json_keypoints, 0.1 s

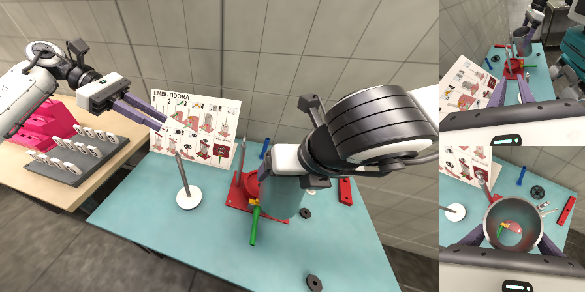R 380 -159 241, 41 -6 -91, -4 -100 5, 107. L 499 181 327, -7 -82 -57, -100 9 0, 30. Base. Camera 153 2 561, 73 2 -68, 3 -100 0
{"right": {"points": [331.2, -151.3, 349.9, 383.3, -95.2, 237.7, 377.7, -222.2, 243.8]}, "left": {"points": [507.5, 279.6, 395.1, 473.5, 183.6, 326.7, 523.7, 179.2, 326.5]}, "base": [0.0, 0.0, 0.000]}

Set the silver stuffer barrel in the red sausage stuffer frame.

{"right": {"points": [333.0, -131.2, 336.0, 400.2, -86.1, 229.7, 380.4, -201.6, 232.9]}, "left": {"points": [507.3, 279.9, 395.4, 473.3, 183.9, 327.1, 523.5, 179.4, 327.0]}, "base": [0.1, 0.0, 0.000]}
